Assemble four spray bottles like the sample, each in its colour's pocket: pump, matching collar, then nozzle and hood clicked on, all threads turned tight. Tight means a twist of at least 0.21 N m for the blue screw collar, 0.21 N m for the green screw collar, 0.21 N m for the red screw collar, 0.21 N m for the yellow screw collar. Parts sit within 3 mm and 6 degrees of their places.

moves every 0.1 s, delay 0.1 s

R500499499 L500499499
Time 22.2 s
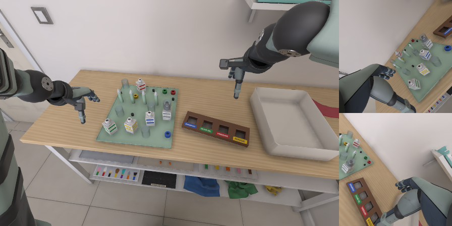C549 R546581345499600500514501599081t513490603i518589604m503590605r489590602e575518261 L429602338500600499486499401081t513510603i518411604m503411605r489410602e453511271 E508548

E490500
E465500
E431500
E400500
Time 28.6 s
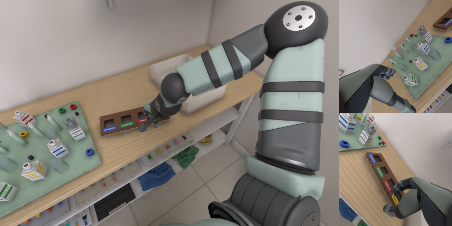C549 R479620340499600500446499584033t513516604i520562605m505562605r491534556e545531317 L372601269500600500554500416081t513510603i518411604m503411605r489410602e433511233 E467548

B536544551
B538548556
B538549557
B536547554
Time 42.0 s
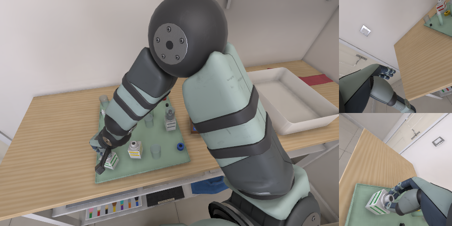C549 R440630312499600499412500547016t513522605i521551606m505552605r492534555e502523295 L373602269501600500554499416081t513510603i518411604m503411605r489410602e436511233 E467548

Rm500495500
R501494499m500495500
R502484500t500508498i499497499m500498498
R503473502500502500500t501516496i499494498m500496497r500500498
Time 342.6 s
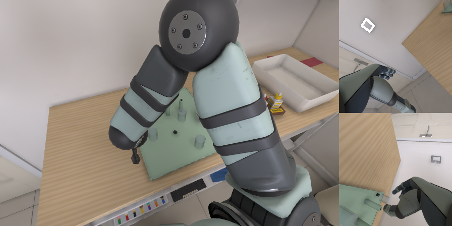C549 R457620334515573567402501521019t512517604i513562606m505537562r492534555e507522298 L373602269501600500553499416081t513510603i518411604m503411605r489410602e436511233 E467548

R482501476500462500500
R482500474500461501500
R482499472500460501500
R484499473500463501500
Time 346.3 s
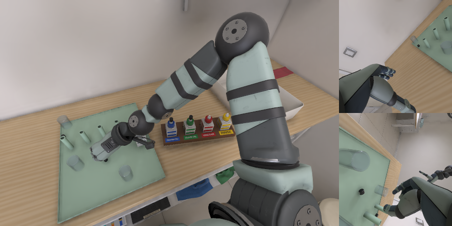C549 R439622311444571542439499420019t512517604i513562606m505537562r492534555e529536321 L373602269501600500554499416081t513510603i518411604m503411605r489410602e435511233 E467548

R499514501
R499514500
R500514500
R500514501
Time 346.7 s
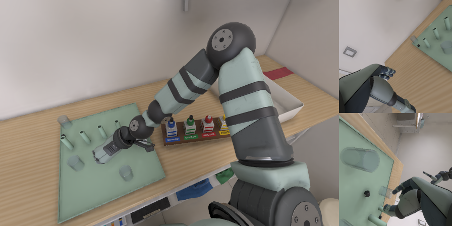C549 R439629311444572541440499420019t512517604i513562606m505537562r492534555e526541323 L373602269501600500553499416081t513510603i518411604m503411605r489410602e435511233 E467548

R499515501
R499515501500499501500
R500514500
R500514501
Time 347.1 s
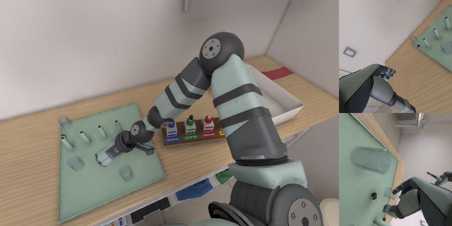C549 R438635312443571541440499420019t512517604i513562606m505537562r492534555e524546326 L373602269501600500554499416081t513510603i518411604m503411605r489410602e435511233 E467548

R500514500
R499514500
R497514502
R496515503500499500500
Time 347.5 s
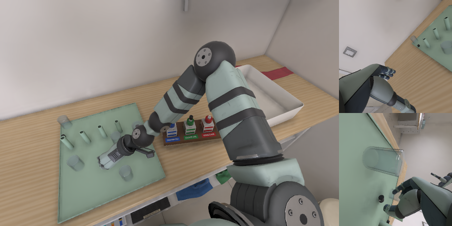C549 R438641312443571541441499419019t512517604i513562606m505537562r492534555e521551327 L373602269501600500554499416081t513510603i518411604m503411605r489410602e435511233 E467548

R494514505
R492511506
R494506504
hold
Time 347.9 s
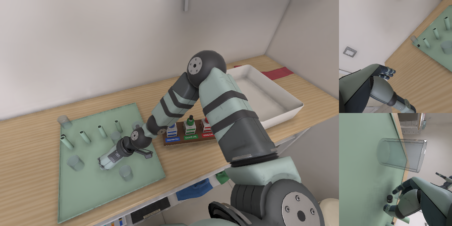C549 R435648315443571540441499419019t512517604i513562606m505537562r492534555e518557328 L373602269501600500554499416081t513510603i518411604m503411605r489410602e435511233 E467548

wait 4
R500499499
hold
hold
hold
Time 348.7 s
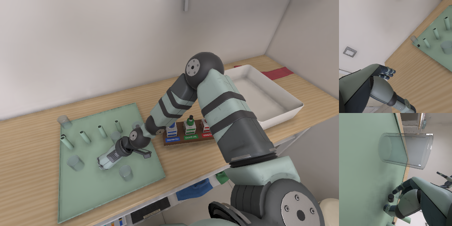C549 R434648315443571540441499419019t512517604i513562606m505537562r492534555e517557328 L373602269501600500554499416081t513510603i518411604m503411605r489410602e436511233 E467548

R501500498t500503500i500495500
R502500498t500505500i500494500
Ri500494500
Rt500504500i500494500
Rt500504500i500494500
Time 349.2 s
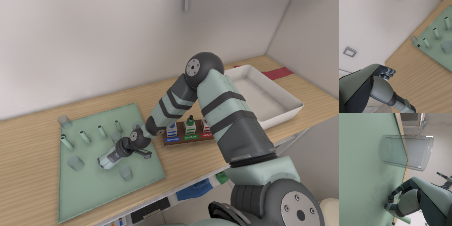C549 R435648314443571540441499419012t513522604i513556606m505537562r492534555e517557328 L373602269501600500554499416081t513510603i518411604m503411605r489410602e435511233 E467548

Rt500504500i500493500
Rt500504500i501493500
Rt500504500i501493500
Rt500502499i501495498
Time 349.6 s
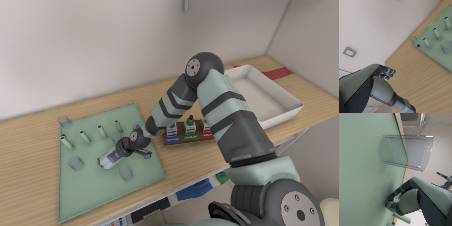C549 R435648314443571540441499419006t513525605i513550606m505537562r492534555e517557328 L373602269501600500554499416081t513510603i518411604m503411605r489410602e435511233 E467548

R500497499t501506498i501492496m500500499r500500499
R501490500t501511497i502488495m500500497r500500497
R501480499500501499500t502513496
R500470498497506495500m500500497e506473492
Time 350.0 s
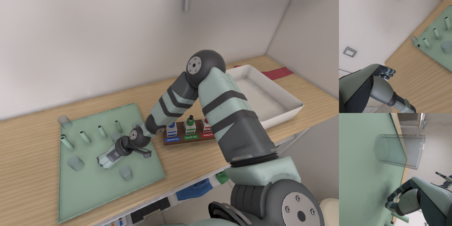C549 R435645315443571541441499419005t512525604i514547605m505537560r492534553e518556328 L373602269501600500553499416081t513510603i518411604m503411605r489410602e436511233 E467548

R498465497492513491500m500500497r500500498e503465486
R497465496487520486500r500500498
R495469494482524483500t501511497m500500497r500500498
R494475493479527483500
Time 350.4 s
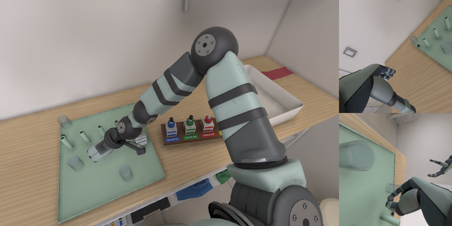C549 R434632313464585539425499434004t513526604i514548606m505537557r492534551e518542322 L373602269501600500554499416081t513510603i518411604m503411605r489410602e435511233 E467548

R494483493477528485500m500500498r500500498
R494489493475529487500m500500498
R494493493474528490500
R495497493473528493500m500500498r500501499
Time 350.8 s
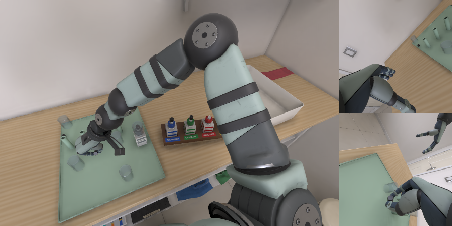C549 R432626310496599514405500469004t513526604i514548606m505537555r492534549e514534315 L373602269501600500554499416081t513510603i518411604m503411605r489410602e436511233 E467548

R496501492472528496500
R497505493472528499500
R498509493473527501500e512529522
R499515494473527504500t502511497m500501499r500501499e515536524
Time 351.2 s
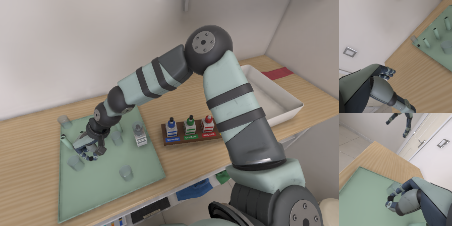C549 R430627306498597474401501510004t513526604i514548606m505537553r492535548e515540320 L373602269501600500553499416081t513510603i518411604m503411605r489410602e436511233 E467548

R500521494473527507500e515540522
R501526495476525509500e516544520
R501528496480521509500
R502526498486516508500
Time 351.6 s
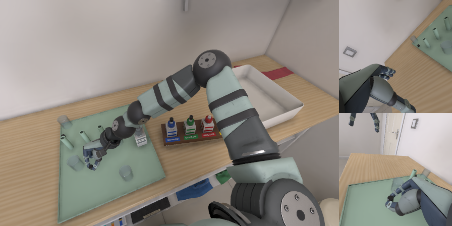C549 R429636303474579445411503546005t513526604i514548606m505538552r492536547e522557329 L373602269501600500553499416081t513510603i518411604m503411605r489410602e435511233 E467548

R502520499490512506500
R501511499495507504500
hold
hold
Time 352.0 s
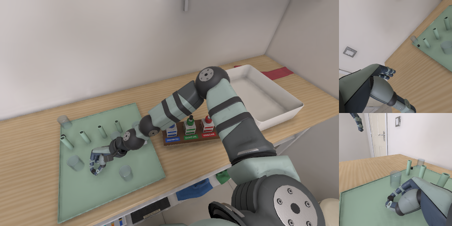C549 R429643302459570441419503559005t513526604i514548606m505538552r492536547e525570332 L373602269501600500554499416081t513510603i518411604m503411605r489410602e435511233 E467548

hold
hold
R500504501500500499500
R500508502500501499500
R500510501500501499500
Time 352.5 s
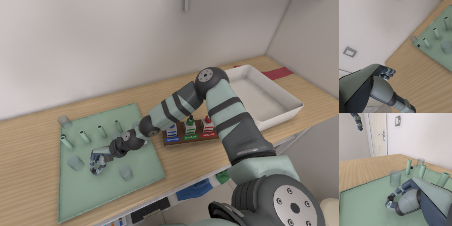C549 R429644303460570441419503559005t513526604i514548606m505538552r492536547e525570332 L373602269501600500554499416081t513510603i518411604m503411605r489410602e435511233 E467548

R500511500
R500510499
R501507499
hold
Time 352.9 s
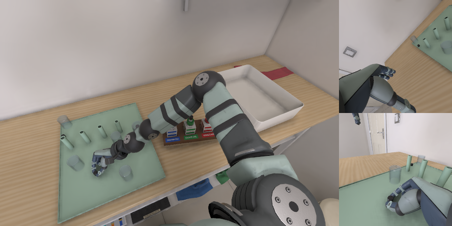C549 R428648303460570441420504559005t513525604i514547606m505538552r492536547e524573332 L373602269501600500553499416081t513510603i518411604m503411605r489410602e435511233 E467548

R501503499
R501503499
hold
Rt501509498i501492497
Rt500503499i500497499
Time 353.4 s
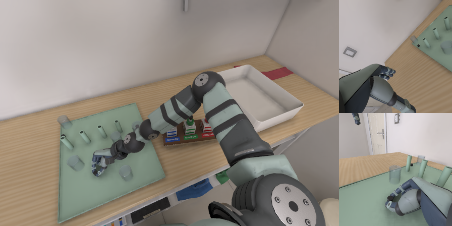C549 R428648303459570441420503559005t513525604i514547606m505538552r492536547e523573333 L373602269501600500554499416081t513510603i518411604m503411605r489410602e435511233 E467548

R501503499500501499500t500499500i500501500
hold
Ri500502500
Rt499500500i499503500
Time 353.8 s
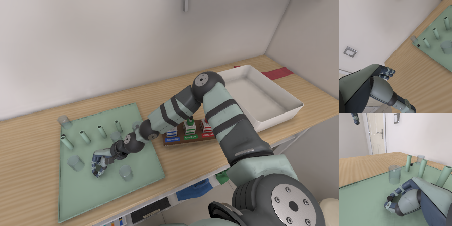C549 R428648304459570441420504560007t514523605i514547605m505538552r492536547e523573333 L373602269501600500554499416081t513510603i518411604m503411605r489410602e435511233 E467548

R502501499t499497500i499505501
R502494499t499493500i499512501m500499502r500499502
R501485499t499489500i499517500m500500504r500499504
R500472499t499493500i499512500m500500505r500498506
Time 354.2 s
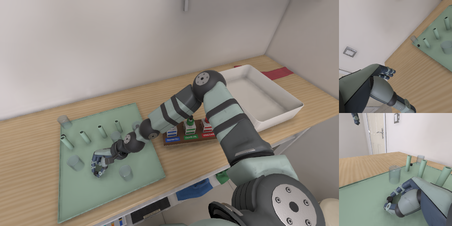C549 R429647303460570441420504560015t513519605i513555606m505538553r492535548e524572332 L373602269501600500554499416081t513510603i518411604m503411605r489410602e435511233 E467548

R501462499t499498500i499504500m500500505r500499505
R501456499t500502500m500500505r500499504
R501455498500499500500t500504500i500498500m500499504
R501457498t500503500m500499503r500500502e511475495
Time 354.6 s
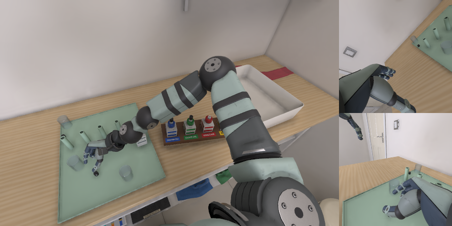C549 R428631303459570441420504560022t513515605i512562606m505537560r492534554e527562331 L373602269501600500554499416081t513510603i518411604m503411605r489410602e435511233 E467548

R501460499m500500501
R501468500m500500501
R501477499
R500488499
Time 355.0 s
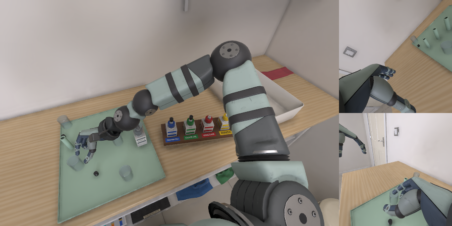C549 R429615303460570441420504559019t513517605i513562606m505537562r492534556e531551329 L373602269501600500553499416081t513510603i518411604m503411605r489410602e435511233 E467548

R500495499
hold
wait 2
Rt500497501i500504501m500500504
Rt500489501i502513501m499502518
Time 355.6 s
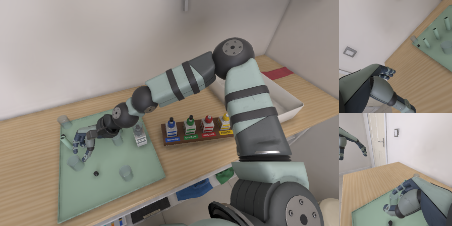C549 R428613303460570441420504559019t513517605i513562606m505537562r492534556e532549328 L373602269501600500553499416081t513510603i518411604m503411605r489410602e435511233 E467548

Rt500479500i505521500m498519536
Rt500476498i506522498m500546538
Rt500482497i505515497m501549524
Rt500490498m502534507
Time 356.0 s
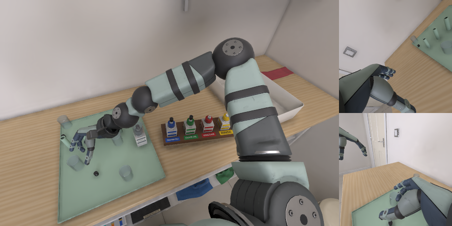C549 R428613303460570441420504559056t512499605i517582606m504553598r492534556e532549328 L373602269501600500554499416081t513510603i518411604m503411605r489410602e435511233 E467548

Rm501516500
Ri501503499
hold
R502500500t500502501i501500500m500498500
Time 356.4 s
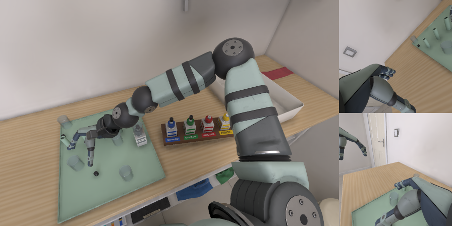C549 R428613303460570441420504559081t512489603i519586605m505589605r492534556e532549328 L373602269501600500554499416081t513510603i518411604m503411605r489410602e435511233 E467548

R508500503502502499500t500505501i500495500m500494499
R516499506504503497500t500508501i500492500m500491500
R525498510507504495500t500510501i500491500m500490500
R534498514509505493500t500510501i500494499m500489501
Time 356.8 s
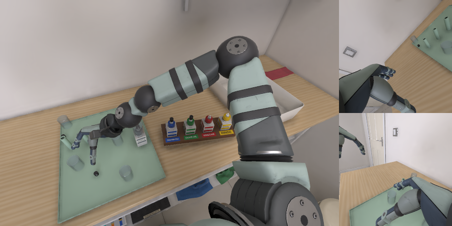C549 R432614305460573444421504561077t512493604i520581607m505584605r492534556e534548328 L373602269501600500553499416081t513510603i518411604m503411605r489410602e436511233 E467548

R542498519511506491500i500494499m500489500
R548498522513507490500t500504499i500493499m500488500e532485489
R550498522513508489500t500503498i500490499m500488499e532486488
R551498522512508488500t500506499i500489500m500489500e530487486
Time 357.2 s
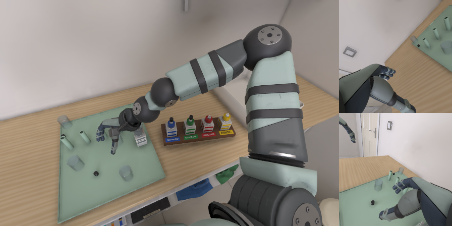C549 R449613313466585460427503568055t513504605i520572605m505570605r492534556e547541324 L373602269501600500553499416081t513510603i518411604m503411605r489410602e435511233 E467548

R550499523512508487500t500509500m500495500e527488485
R550499523512507487500t500511500m500496500e524490485
R549499522512507486500t500507500m500499500e522492487
R548499522511508486500t500503499i500497499m500496499r500500499e518494488
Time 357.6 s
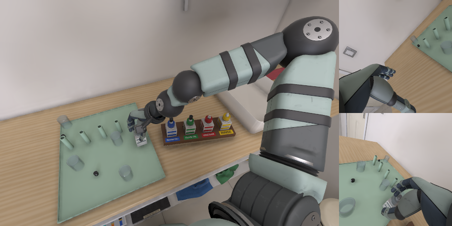C549 R471613324478595480436502577037t512512605i520562605m505561605r492534556e560536318 L373602269501600500553499416081t513510603i518411604m503411605r489410602e435511233 E467548

R543500520510507488500t500500499i500499500m500499500r499500500e515495489
R537500517508506490500t500503500i500498500r499500500e511497492
R528501512506504492500t500502500i500501500m500500501r500500501e507498495
R519501508504503494500t500507500i500498500m500497500r501500499e503499497
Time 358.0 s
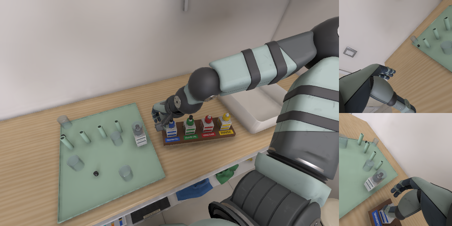C549 R490614333494600495444501583031t513516604i520560605m505558605r491534555e567535313 L373602269501600500553499416081t513510603i518411604m503411605r489410602e435511233 E467548

R509500504502502496500t500501500i500499500m500501500r501500500
R503500501t500501500i501500500m500500499
R500499499m500502500
hold
